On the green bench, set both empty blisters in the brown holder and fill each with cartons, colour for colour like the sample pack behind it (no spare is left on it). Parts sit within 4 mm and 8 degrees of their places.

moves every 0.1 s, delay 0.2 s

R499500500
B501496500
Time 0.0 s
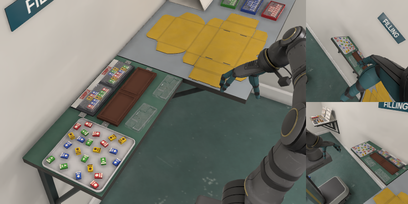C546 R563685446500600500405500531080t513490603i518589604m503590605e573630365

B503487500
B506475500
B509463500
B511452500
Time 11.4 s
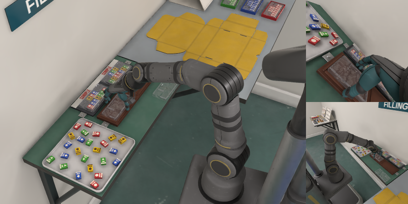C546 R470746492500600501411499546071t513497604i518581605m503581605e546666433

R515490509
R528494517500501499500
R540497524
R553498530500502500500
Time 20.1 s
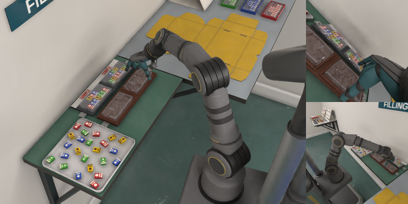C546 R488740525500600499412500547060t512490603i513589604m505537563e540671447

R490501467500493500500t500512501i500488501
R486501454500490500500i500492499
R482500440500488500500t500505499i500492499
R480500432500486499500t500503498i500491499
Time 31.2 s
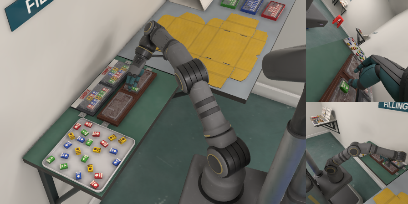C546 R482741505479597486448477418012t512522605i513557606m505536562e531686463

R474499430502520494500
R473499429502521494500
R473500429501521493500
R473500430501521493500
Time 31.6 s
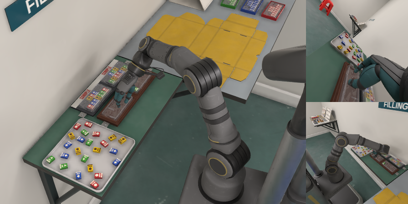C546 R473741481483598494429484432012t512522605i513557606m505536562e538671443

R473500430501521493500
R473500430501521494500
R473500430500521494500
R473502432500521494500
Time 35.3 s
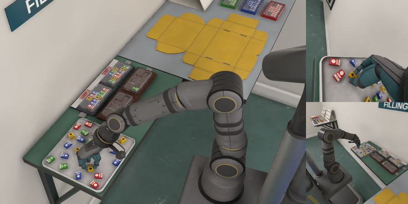C546 R453749426500600500402500482005t513526604i513551605m505537559e547665425

R500494500m500500498
R500487501500501500500
R502482507499504499500
R505481515499509499500
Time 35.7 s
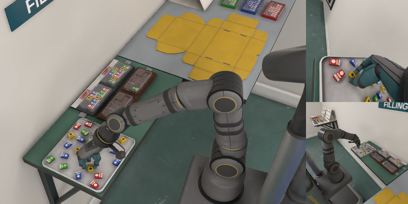C546 R453748426500600500402500483005t513526605i513551606m505537557e548665425

R510482527499517498500
R514484537499525497500
R518489547498532496500
R521495553497537496500
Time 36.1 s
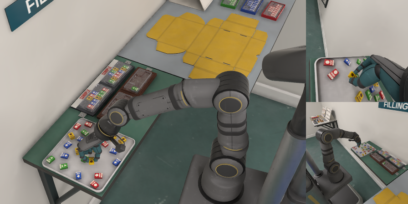C546 R455742432501600499400501496005t513526605i513551606m505537556e552664424

R522499557497539497500
R523500558497540497500
R523500559496540498500
R523500559496540498500
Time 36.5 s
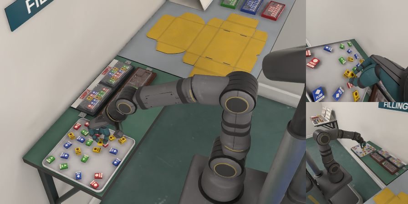C546 R462740450504600494408506539005t513526605i513551606m505537556e555664424

R523500559496540498500
R523500559496540499500
R524500559496540500500
R524501558496540500500
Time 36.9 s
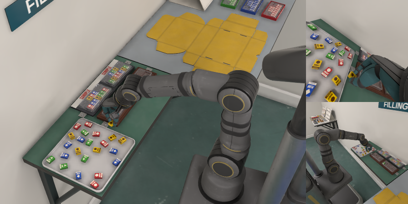C546 R470740471502599487437511577005t513526605i513551606m505537556e553664426

R524501558496540500500
R524500558496540501500
R524501558496540502500
R524502556497539503500
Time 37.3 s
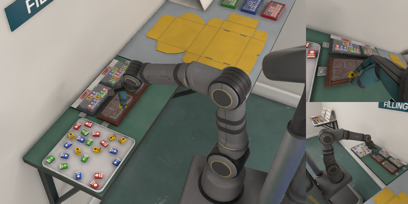C546 R478740491494598482480516597005t513526605i513551606m505537556e547666431

R522505551498536503500
R519506544498531502500
R514506533499523502500
R510505524500516501500
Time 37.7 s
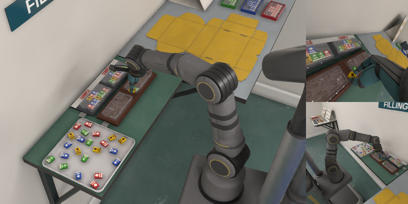C546 R485741510482597483525521595005t513526605i513551606m505537556e540669439

R505503513500509501500
hold
hold
R500500500
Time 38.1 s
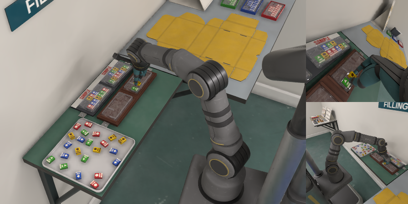C546 R488743518478597486542522588005t513526605i513551606m505537556e537670442

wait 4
R499500499
hold
hold
hold
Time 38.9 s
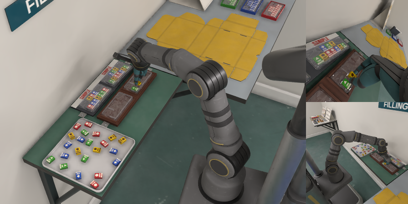C546 R488743518478596486542522588005t513526605i513551606m505537556e538670442

R499501501501500500500
R499504502
R499505501
R500505501501500499500
R501503499
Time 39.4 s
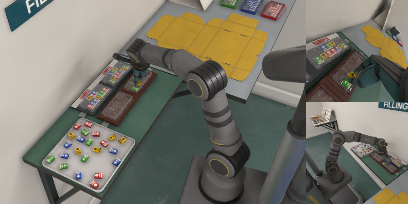C546 R488743518478597487542522588005t513526605i513551606m505537556e537671442

R502503499
R501503499499500499500t499507498m500500499
R499504500498500497500
R497503499
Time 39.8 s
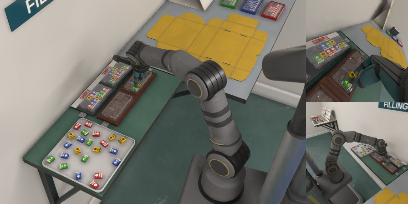C546 R488745518479597488542521588005t513526605i513551606m505537556e537671442

R497502498t501505499i501495499
Rt500502500i500498500
R499500499t500499500i500501500
Rt500499500
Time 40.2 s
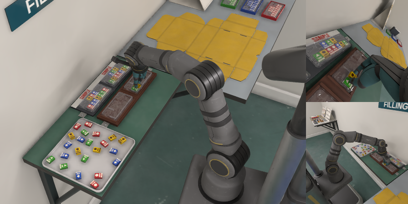C546 R488746518481597486543521588005t512526604i513551606m506537556e536671442

Rt500498500i500502500
Rt501497500i500502500
Rt501495500i500505500m500500501
Rt501497500m500500502
